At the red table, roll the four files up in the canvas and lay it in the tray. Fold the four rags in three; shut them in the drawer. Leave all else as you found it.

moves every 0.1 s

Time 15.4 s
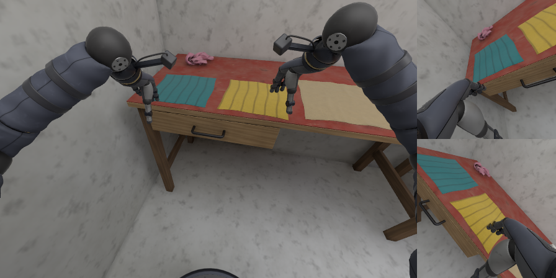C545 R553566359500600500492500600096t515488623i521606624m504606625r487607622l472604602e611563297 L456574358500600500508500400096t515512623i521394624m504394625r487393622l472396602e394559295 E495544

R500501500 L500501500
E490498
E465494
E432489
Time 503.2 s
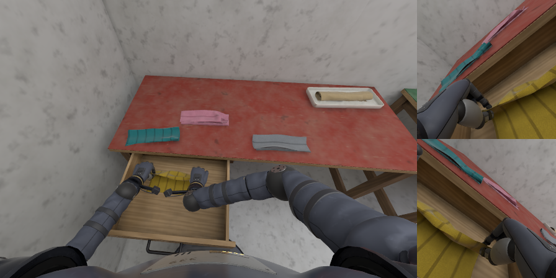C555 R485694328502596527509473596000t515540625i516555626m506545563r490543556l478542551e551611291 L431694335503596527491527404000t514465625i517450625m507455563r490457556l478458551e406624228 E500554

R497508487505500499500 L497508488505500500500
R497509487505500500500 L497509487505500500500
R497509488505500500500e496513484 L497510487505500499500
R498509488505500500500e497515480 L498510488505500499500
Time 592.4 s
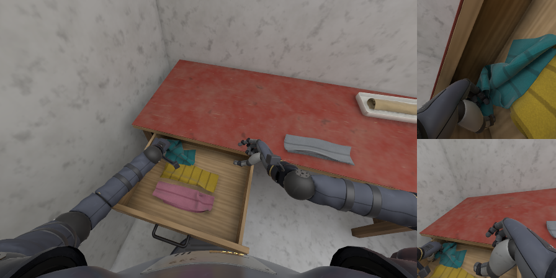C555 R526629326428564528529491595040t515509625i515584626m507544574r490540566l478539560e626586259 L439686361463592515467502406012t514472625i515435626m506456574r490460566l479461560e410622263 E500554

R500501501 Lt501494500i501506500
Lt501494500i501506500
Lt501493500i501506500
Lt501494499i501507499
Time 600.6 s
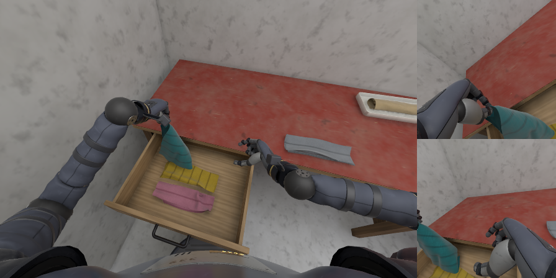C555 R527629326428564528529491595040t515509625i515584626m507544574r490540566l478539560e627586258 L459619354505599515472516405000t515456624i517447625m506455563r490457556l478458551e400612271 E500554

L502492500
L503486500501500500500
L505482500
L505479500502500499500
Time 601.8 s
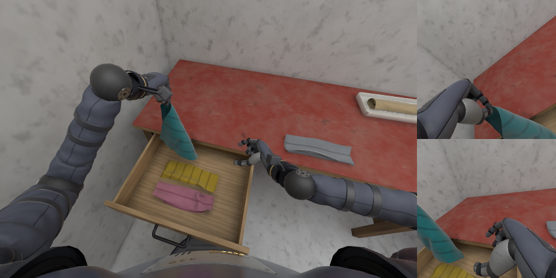C555 R527629326428564528529491595040t515509625i515584626m507544574r490540566l478539560e627586258 L465593354507597522472523407000t515457624i517447625m506455563r490457556l478458551e405605285 E500554

L506479502502500499500
L507480503502500500500
L507480504503500500500
L507481505503500499500
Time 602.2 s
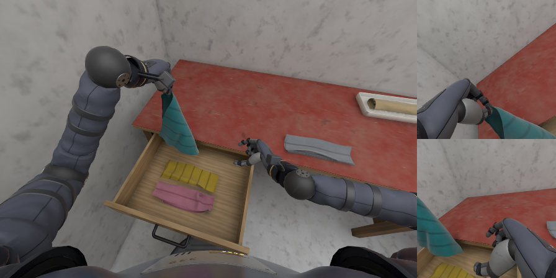C555 R527629326428564528529491595040t515509625i515584626m507544574r490540566l478539560e626586258 L468583356508596526472527408000t515457624i517447625m506455563r490457556l478458551e408601291 E500554

L506481506503500499500
L507481507503500499500
L507481508504500499500
L507482508504500499500
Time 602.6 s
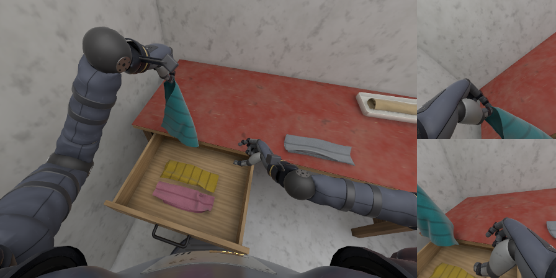C555 R527629326428564528529491595040t515509625i515584626m507544574r490540566l478539560e627586258 L471575359509595530473532409000t515457624i517447625m506455563r490457556l478458551e412597297 E500554

L508483509503500498500
L508484510503500498500
L509485512504500499500
L510488514504500499500
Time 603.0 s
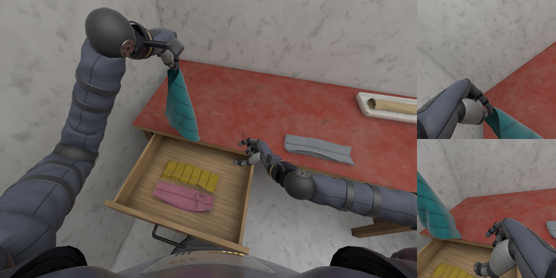C555 R527629326428564528529491595040t515509625i515584626m507544574r490540566l478539560e627586258 L475567364511593535473537411000t515457624i517447625m506455563r490457556l478458551e416593301 E500554

L510491516503500499500
L510494517503500499500
L509496517503500499500
L507498514
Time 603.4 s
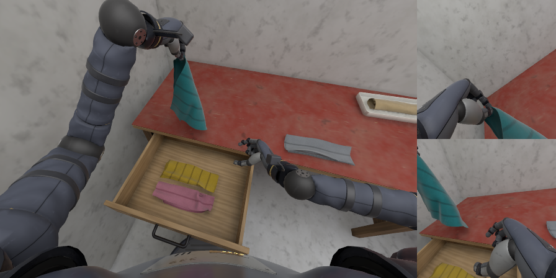C555 R527629326428564528529491595040t515509625i515584626m507544574r490540566l478539560e627586258 L479564372512592538474540412000t515457624i517447625m506455563r490457556l478458551e420590304 E500554

L505499509502500500500
L502500505
hold
hold
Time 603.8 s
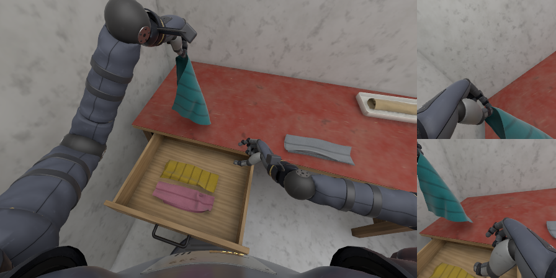C555 R527629326428564528529491595040t515509625i515584626m507544574r490540566l478539560e627586258 L480564374512591539474541413000t515457624i517447625m506455563r490457556l478458551e421589305 E500554

hold
hold
hold
hold
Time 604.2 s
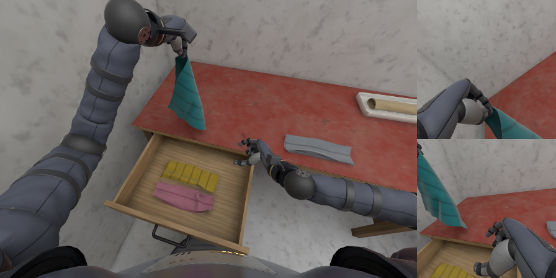C555 R527629326428564528529491595040t515509625i515584626m507544574r490540566l478539560e627586258 L480564374512591539474541413000t515457624i517447625m506455563r490457556l478458551e421589305 E500554

hold
hold
hold
hold
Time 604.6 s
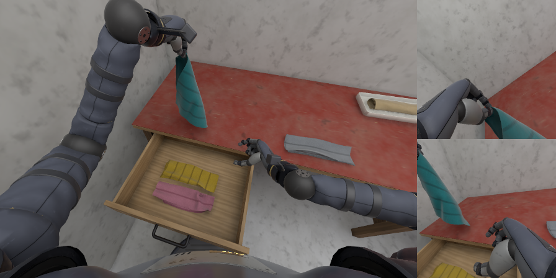C555 R527629326428564528529491595040t515509625i515584626m507544574r490540566l478539560e627586258 L480564374512591539474541413000t515457624i517447625m506455563r490457556l478458551e421589305 E500554

hold
hold
hold
hold
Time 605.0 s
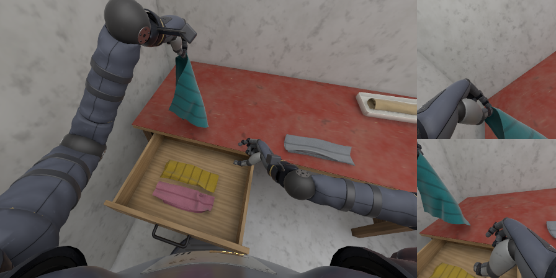C555 R527629326428564528529491595040t515509625i515584626m507544574r490540566l478539560e627586258 L480564374512591539474541413000t515457624i517447625m506455563r490457556l478458551e421589305 E500554

hold
hold
hold
hold
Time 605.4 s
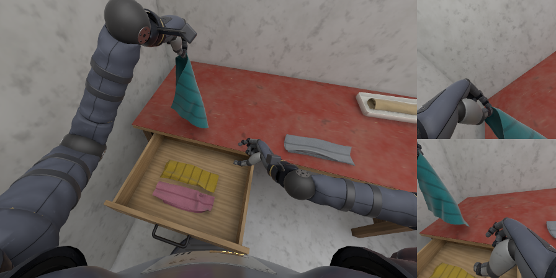C555 R527629326428564528529491595040t515509625i515584626m507544574r490540566l478539560e627586258 L480564374512591539474541413000t515457624i517447625m506455563r490457556l478458551e421589305 E500554

hold
hold
hold
hold
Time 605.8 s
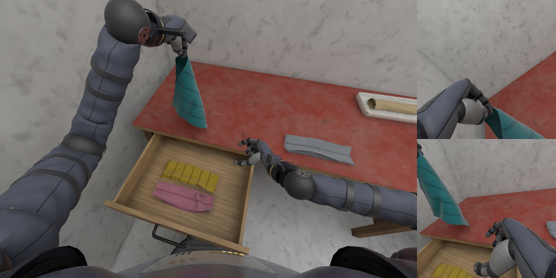C555 R527629326428564528529491595040t515509625i515584626m507544574r490540566l478539560e627586258 L480564374512591539474541413000t515457624i517447625m506455563r490457556l478458551e421589305 E500554

hold
hold
hold
hold
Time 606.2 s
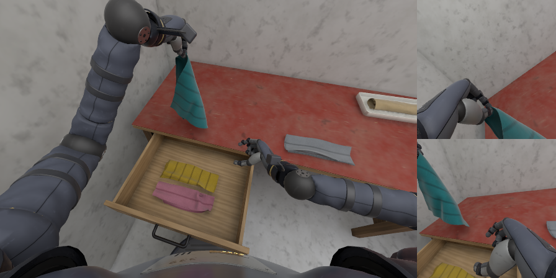C555 R527629326428564528529491595040t515509625i515584626m507544574r490540566l478539560e627586258 L480564374512591539474541413000t515457624i517447625m506455563r490457556l478458551e421589305 E500554

hold
hold
hold
hold
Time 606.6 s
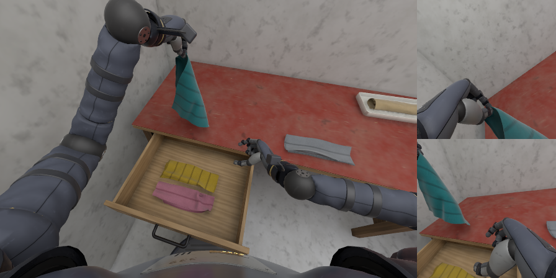C555 R527629326428564528529491595040t515509625i515584626m507544574r490540566l478539560e627586258 L480564374512591539474541413000t515457624i517447625m506455563r490457556l478458551e421589305 E500554

hold
hold
hold
hold
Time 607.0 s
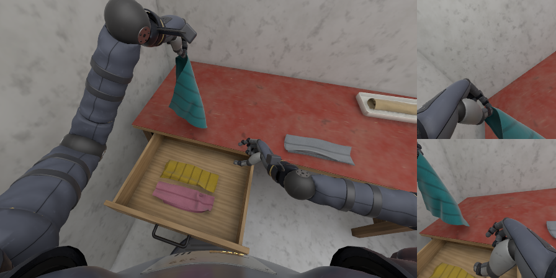C555 R527629326428564528529491595040t515509625i515584626m507544574r490540566l478539560e627586258 L480564374512591539474541413000t515457624i517447625m506455563r490457556l478458551e421589305 E500554

hold
hold
hold
hold
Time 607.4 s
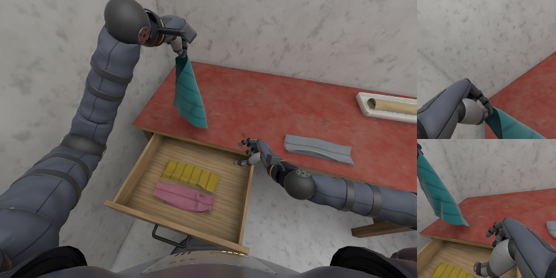C555 R527629326428564528529491595040t515509625i515584626m507544574r490540566l478539560e627586258 L480564374512591539474541413000t515457624i517447625m506455563r490457556l478458551e421589305 E500554

hold
hold
hold
hold
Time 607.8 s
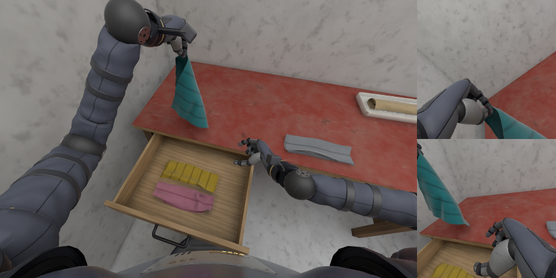C555 R527629326428564528529491595040t515509625i515584626m507544574r490540566l478539560e627586258 L480564374512591539474541413000t515457624i517447625m506455563r490457556l478458551e421589305 E500554

hold
hold
hold
hold
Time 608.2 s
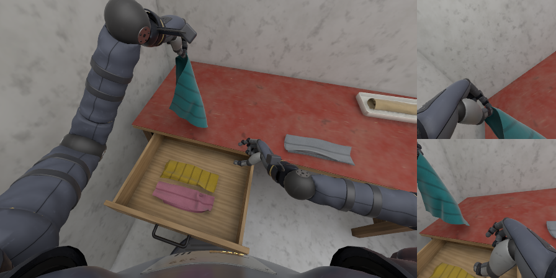C555 R527629326428564528529491595040t515509625i515584626m507544574r490540566l478539560e627586258 L480564374512591539474541413000t515457624i517447625m506455563r490457556l478458551e421589305 E500554

hold
hold
hold
hold
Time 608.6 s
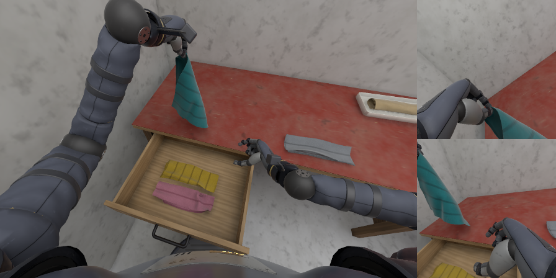C555 R527629326428564528529491595040t515509625i515584626m507544574r490540566l478539560e627586258 L480564374512591539474541413000t515457624i517447625m506455563r490457556l478458551e421589305 E500554

hold
hold
hold
hold
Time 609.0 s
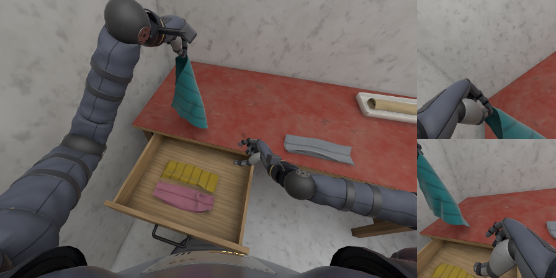C555 R527629326428564528529491595040t515509625i515584626m507544574r490540566l478539560e627586258 L480564374512591539474541413000t515457624i517447625m506455563r490457556l478458551e421589305 E500554

hold
hold
hold
hold
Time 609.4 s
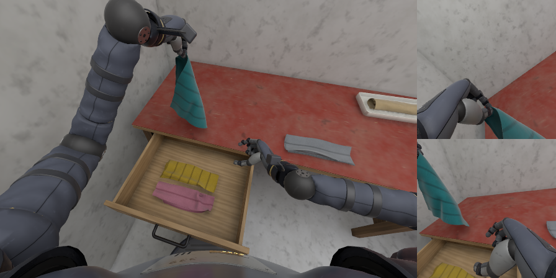C555 R527629326428564528529491595040t515509625i515584626m507544574r490540566l478539560e627586258 L480564374512591539474541413000t515457624i517447625m506455563r490457556l478458551e421589305 E500554

hold
hold
hold
hold
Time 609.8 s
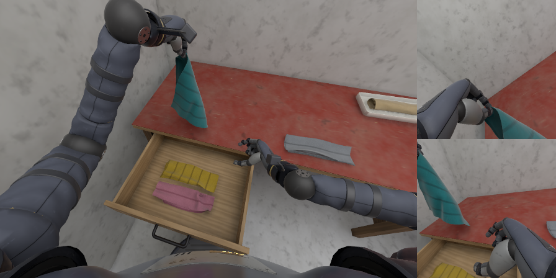C555 R527629326428564528529491595040t515509625i515584626m507544574r490540566l478539560e627586258 L480564374512591539474541413000t515457624i517447625m506455563r490457556l478458551e421589305 E500554

hold
hold
hold
hold
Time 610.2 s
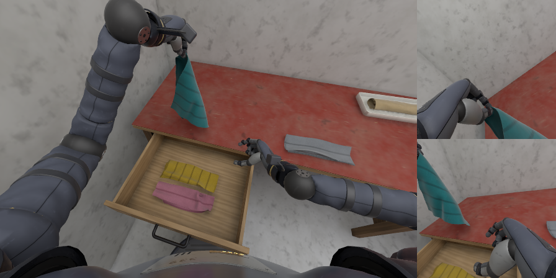C555 R527629326428564528529491595040t515509625i515584626m507544574r490540566l478539560e627586258 L480564374512591539474541413000t515457624i517447625m506455563r490457556l478458551e421589305 E500554

hold
hold
hold
hold
